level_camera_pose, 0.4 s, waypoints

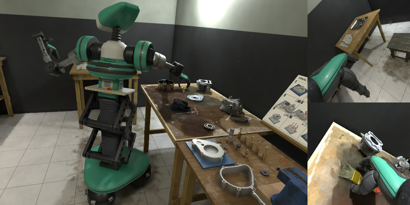R 318 553 1742, 5 100 1, 99 -4 -12, 59, tips 15 10 124, 21 84 125, 4 84 125, -13 84 121, -28 87 109. L -847 354 1665, 0 100 0, -27 0 -96, 96, tips 15 12 123, 21 -106 124, 4 -106 125, -13 -107 122, -28 -104 102. Base. Camera 581, 2 39 92, 100 -6 0
R580638685505600501599496488059t500500500i500500500m500500500r500500500l500500500 L288588666500600500473500404096t500500500i500500500m500500500r500500500l500500500 B500500500

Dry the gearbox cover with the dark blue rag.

R574631657504600502596496528060t500499500
